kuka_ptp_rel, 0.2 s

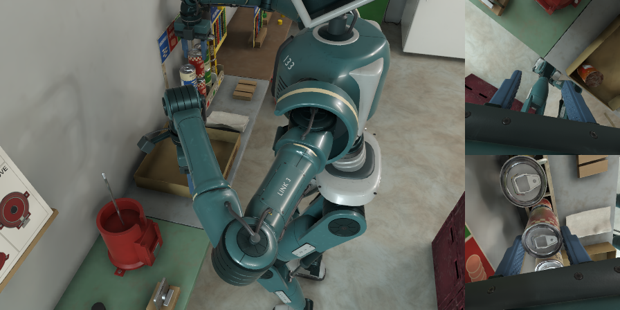R joints 80 52 -68 99 -94 104 -43, 472 -269 1006, 0 0 -100, -100 4 0, 53. L joints 90 80 -69 136 -76 104 -99, 294 296 1045, 1 0 -100, 40 -92 0, 61. Torso joints 394. Base. Camera 50 829 1692, 19 -68 -71, -97 -24 -3

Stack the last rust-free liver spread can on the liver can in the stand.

R: PTP_REL {A1 -0.56, A2 0.10, A3 -0.18, A4 0.08, A5 -0.40, A6 -0.58, A7 -0.10}
R: GRIP(41.9)
